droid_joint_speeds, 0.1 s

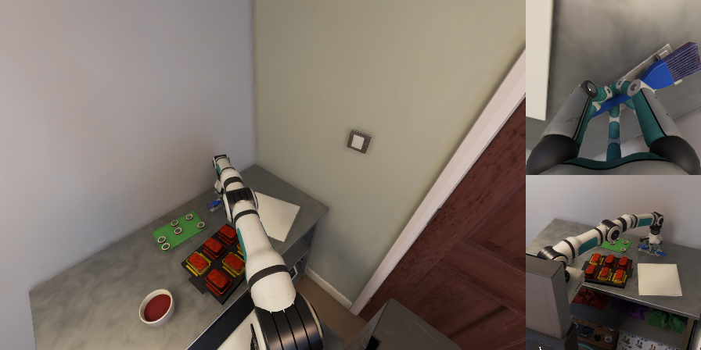R joints 26 83 26 0 71 -16, 735 -331 28, 0 0 -100, 98 -18 0, 22, tips 0 -8 143, 11 -8 146, 14 21 145, -13 21 146, -11 -7 146. Torso joints 727. Base. Camera 4 123 866, 55 -56 -62, -71 -70 0

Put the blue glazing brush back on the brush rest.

[0.01, 0.07, -0.12, 0.00, 0.05, -0.01, 0.95, 0.000, 0.000, 0.000, 0.022, -0.015, 0.020, 0.016, 0.029, 0.018, -0.009, 0.031, 0.020, -0.028, -0.021, 0.039, 0.000, 0.000, 0.000, 0.00]
